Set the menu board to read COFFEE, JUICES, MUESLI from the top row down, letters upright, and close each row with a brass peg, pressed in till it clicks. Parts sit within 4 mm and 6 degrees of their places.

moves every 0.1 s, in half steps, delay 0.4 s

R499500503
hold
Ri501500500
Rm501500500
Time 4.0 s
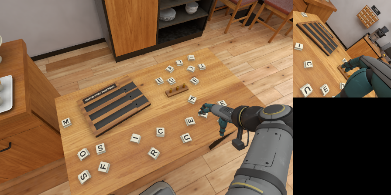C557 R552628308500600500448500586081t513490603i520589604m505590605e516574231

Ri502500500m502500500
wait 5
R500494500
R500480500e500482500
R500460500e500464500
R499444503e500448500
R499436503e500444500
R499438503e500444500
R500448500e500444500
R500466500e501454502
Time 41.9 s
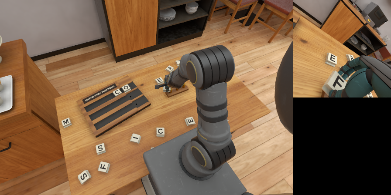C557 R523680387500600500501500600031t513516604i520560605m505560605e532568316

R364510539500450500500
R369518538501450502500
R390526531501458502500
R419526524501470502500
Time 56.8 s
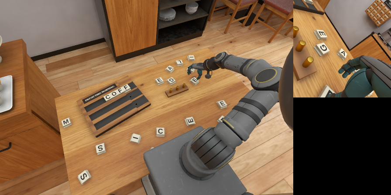C557 R569682409500600500431500573047t513509604i520569606m505569605e590596324

hold
hold
hold
hold
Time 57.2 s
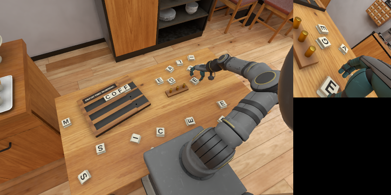C557 R572686409500600500430500572047t513509604i520569606m505569605e592600325

R498500501
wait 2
R501516502
R502532506
R504542507
R502540506t500503500i500498500m500497500
R499532503t500505500i500496500m500495500
R498524501i500495500
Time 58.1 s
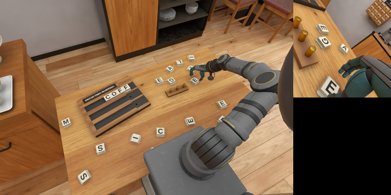C557 R572686409500600500431500572047t513509604i520569606m505569605e592600325

Rt500504500i500495500m500495500
Rt500504500i500495500m500495500
R500502500t500504500i500495500m500495500
R500498500t500504500i500494500m500495500
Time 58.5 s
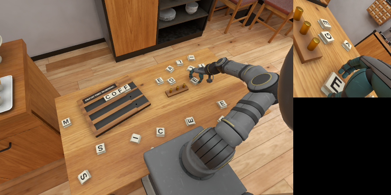C557 R573693410500600500431500572043t513511604i520568606m505566605e593605327

R500488500t500499500i500494500m501500500
R500474500t500504499i500498499m500498499
R500454500t501512498i500497499m500496498
R496440499t501519496i499495498m500493497
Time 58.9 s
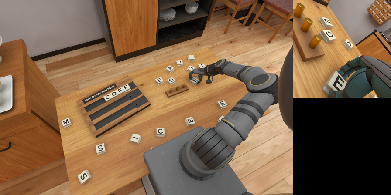C557 R573694410500600500431500572034t513515605i520562606m505561605e593606327

R476432497498502501500i499493498m500493498
R450436495i499491498m500491498
R416454493500504500500
R390474491500506500500
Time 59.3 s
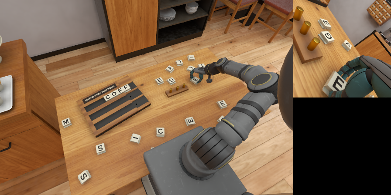C557 R573691410500600500431500572033t513515604i520560605m505560605e593603326

R374490488500506500500
R367498486500506500500
R365500486500506500500
R365500486500506500500
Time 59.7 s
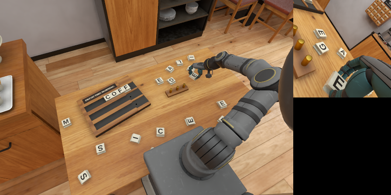C557 R567681409500600500431500573031t513516604i520560605m506560605e590595325

R365500486500508500500
R365498486
R365498486500506500500
R365498486500506500500
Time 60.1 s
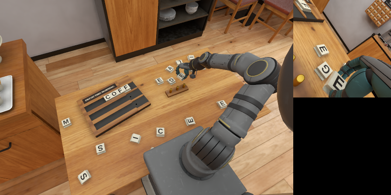C557 R546680407500600500434500575031t513516604i520560605m506560605e581588327

R365500486500508500500
R365498486500508500500
R365498486500508500500
R366498488
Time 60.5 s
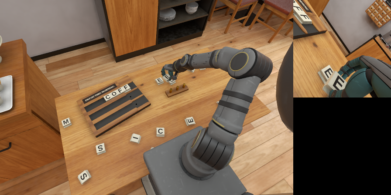C557 R524680405500600500437500577031t513516604i520560605m506560605e567583332

R365508486500506500500
R370518487503506501500
R391526489503506501500
R417526491
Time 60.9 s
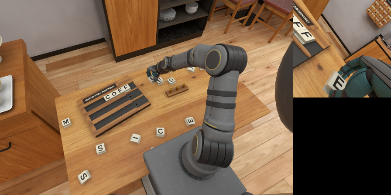C557 R503680403500600499440501580031t513516604i520560605m506560605e549580333

R452518494
R478510497500502500500
Rt502517496
R500500500
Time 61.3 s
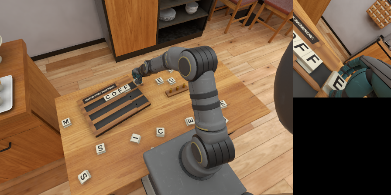C557 R482683401500600500443500582031t513516604i520560605m506560605e529582332

hold
hold
hold
hold
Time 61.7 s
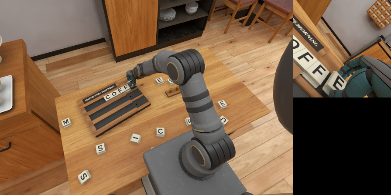C557 R476685400500600500444500583031t513516604i520560605m506560605e523584332

R504500501
hold
hold
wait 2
R500510500502498499500
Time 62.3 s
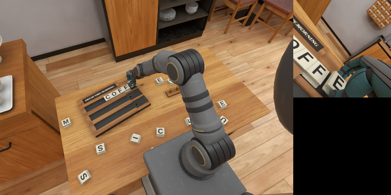C557 R476685400500600500444500583031t513516604i520560605m506560605e523584332

R500520500504498499500
R500526500504498499500
R500522500
R499516498
R494510496
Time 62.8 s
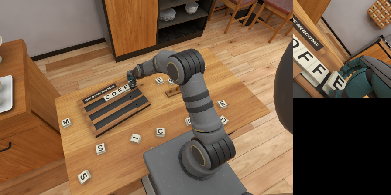C557 R476685400500600500444500583031t513516604i520560605m506560605e524584332

R481504487
R467502477
R457500470
R452500467t501512498i500494499m499493498
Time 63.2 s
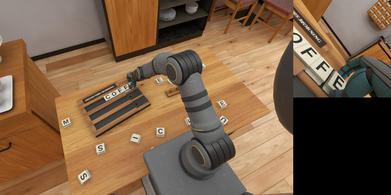C557 R476689400500600502443499582031t513516604i520560605m506560605e523586333

R460500473t500504500i500498500m500498500
R471500480t500499500i500501500m500501500
R484500488t500499500i500501500
Rt501498500i500502500m500502500
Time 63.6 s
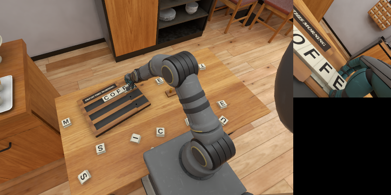C557 R472690397500600502443499582031t513517604i520560605m506560605e519586331

Rt501497500i500502500m500502500
Rt501494500i500505500m500506500
Rt501493500i500506499m500506499
Rt501492500
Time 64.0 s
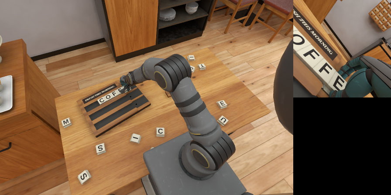C557 R466690393500600502443499582034t512516604i520562605m506562606e514586328

Rt501491501i500506500
R502494499t502490500m500502500
R504482499t502489500
R515474501t502489500i500499500
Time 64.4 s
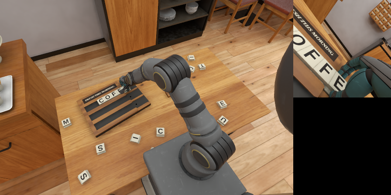C557 R466690393500600502443499582037t512515604i520564605m506565605e514586328

R535472512500502500500t500499500i500499500
R566480523500506500500t499504500
R594490533500508500500t499506500
R615496539498510501500
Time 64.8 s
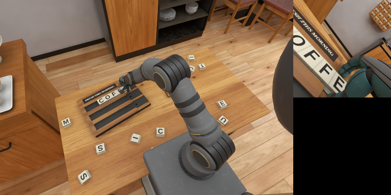C557 R466689393500600502443499582049t513508604i520569605m506569605e514586327

R627498541498512501500
R629498543498512501500
R631498542498512501500
R631498542498510501500
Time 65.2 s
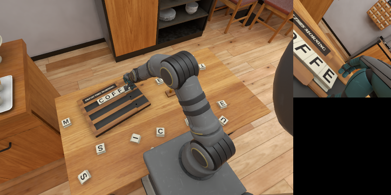C557 R474686396500600502445499584049t513508604i520569605m506569605e520583329

R631500542498512501500
R617500538498510501500
R593502529500508500500
R563504520500506500500
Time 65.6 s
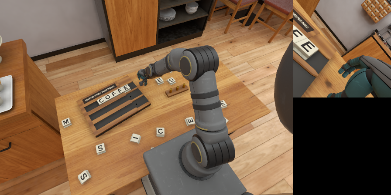C557 R494685402500600501451499587047t513510604i520569605m506569605e534581333

hold
hold
hold
hold
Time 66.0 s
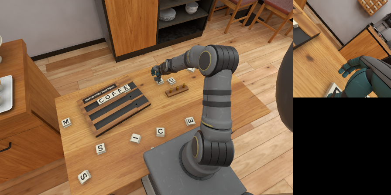C557 R513686409500600500456500590047t513510604i520569605m506569605e548583336

hold
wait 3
R498500501
hold
hold
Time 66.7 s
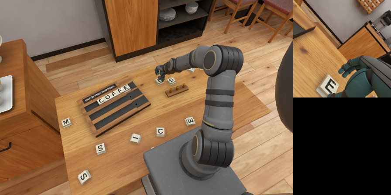C557 R517686410500600500457500590047t513510604i520569605m506569605e551583336

hold
R501516502
R501532504
R501542504
R499540504t500503500i500497500m500498500
R501532502t500505500i500495500m500495500
R500524500i500495500
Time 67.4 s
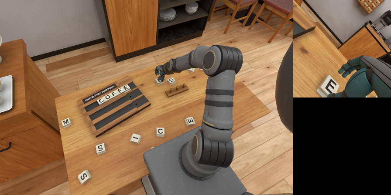C557 R517687410500600500457500590047t513510604i520569605m506569605e551583336

Rt500504500i500495500m500495500
R500506500t500504500i500496500m500495500
Ri500496500
R500498500t499500500i500498500m500496500
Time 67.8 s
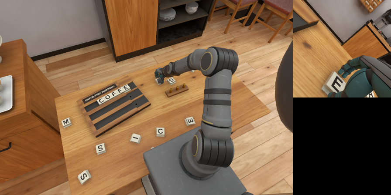C557 R517693411500600500457500590041t513513604i520565605m506566605e551588340

R500488500t500502500i500499500m500499500
R497474499t500508499i500497499m500497499
R477454495500498500500t501515497i499494499m499495498
R452442488500496500500t501517497i499493499m499494498
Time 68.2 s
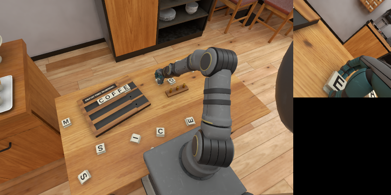C557 R517694411500600500457500590034t513515604i520562605m506562605e551589340

R420448479500492500500t501517497i499492499m499492498
R395464473498488501500m500492498
R379482469498486501500i500491498
R372490467500486500500
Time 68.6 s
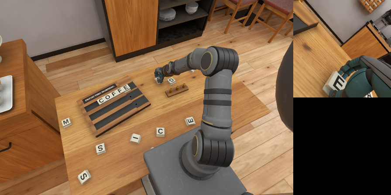C557 R516690410500600500457500590032t513517604i520561605m505561605e550587339

R370496468500486500500
R375498469500486500500
R395502473500488500500
R422506479
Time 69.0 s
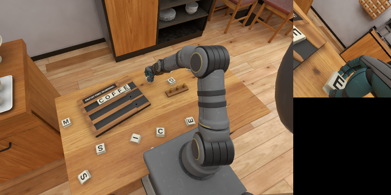C557 R499684406500600500451500587031t513517605i520561605m505561605e541582335

R454506487
R479504494501498502500
hold
hold
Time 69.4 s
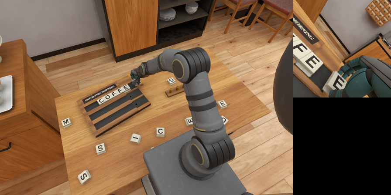C557 R480684401500600500445500584031t513517605i520560605m505561605e527583333

hold
hold
R500510500
R500520500500502500500
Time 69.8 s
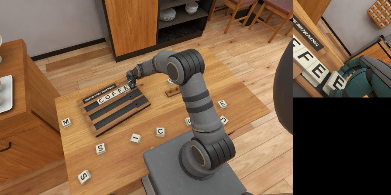C557 R476685400500600500444500583031t513517605i520560605m505561605e523584332

R500526500
R500522500
R500516500
R495510497
R481504487
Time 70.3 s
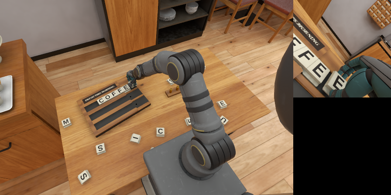C557 R476687400500600500444500583031t513517605i520560605m505561605e523585333

R467502477t502516496
R457500470
R454500468t502512498i499494499m500494499
R460500473t501504500i500498500m500498500
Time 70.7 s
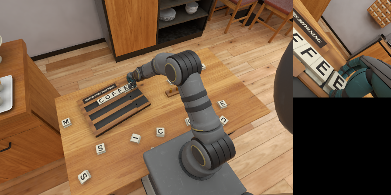C557 R475690400500600500445500583031t513517605i520560605m505561605e522587333

R471500480t500499500i500501500m500501500
R484500488t500499500i500501500m500501500
Rt500498500i500502500m500502500
Rt501497500i500502500m500502500
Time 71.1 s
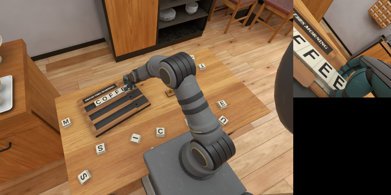C557 R470690396500600500445500583031t513517604i520560605m505561605e517587330

Rt501494500i500505500m500505500
Rt502493500i500505500m500506500
Rt502492500i500506500
R500502500i500506500
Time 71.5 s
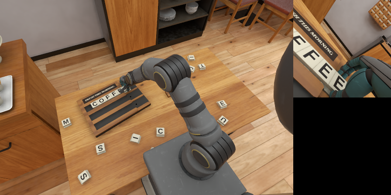C557 R466690393500600500445500583034t512516604i520562605m506563605e514587328

R511502507t502492500i500506500
R529502520i500506500m500503500
R548500531i500506500
R557498532t500501500i500506500
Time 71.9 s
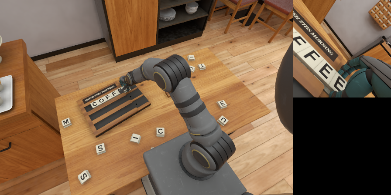C557 R466690393500600500445500583041t512513604i520565605m505567605e514586328

R556498518t499503500i500506500
R551498490t499504500
R534500468i500499500m500499500
R506502460i500496500m500498500
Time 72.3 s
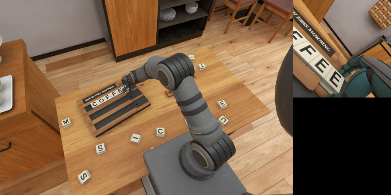C557 R470690395500600500445500583048t514508604i520567605m506569605e516586330

R479504461m500497500
R458502461i500497500
R453502465i500498500
R462500472
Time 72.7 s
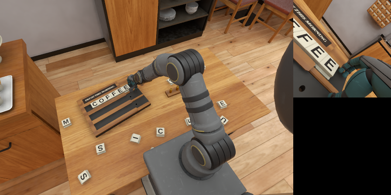C557 R477690394500600500445500583047t513511604i520571605m505570605e523584332

R476500483i501498500
hold
hold
hold
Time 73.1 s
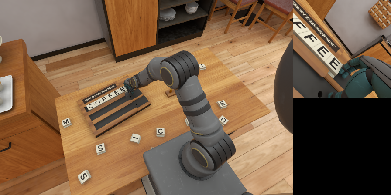C557 R471690388500600500445500583044t513511604i520568605m505567605e518583328

hold
R505492503
R513484506500502500500t500497500i500502501m500503500
R530474516500508500500i500504501m500504500
R552470525500514500500t500497500m500503500
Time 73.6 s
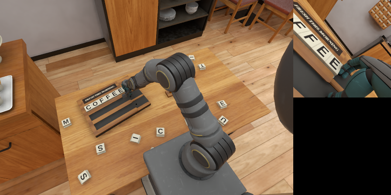C557 R469690386500600500445500583043t513512604i520567605m505567605e515583326

R580476540500524500500
R604486551500532500500i500500499
R619494556500538500500i500500499
R626498558500540500500
